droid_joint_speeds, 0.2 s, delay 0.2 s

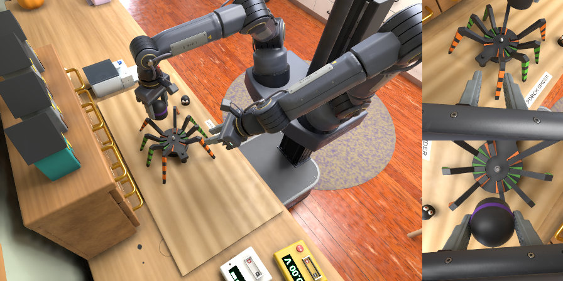R joints -42 62 -66 58 -146 -83 -123, 604 -98 158, 0 -1 -100, 90 43 0, 57. L joints -13 19 -8 111 -143 -25 -80, 516 93 166, 44 -55 -71, -78 -63 0, 30. Torso joints 513. Base. Camera 769 497 821, -31 -49 -82, -85 53 0

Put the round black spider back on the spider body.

[-0.07, 0.08, 0.26, 0.12, -0.10, 0.26, -0.88, 0.57, -0.01, 0.00, 0.00, 0.00, -0.01, 0.00, 0.01, 0.72, -0.001, 0.000, 0.000, 0.00]
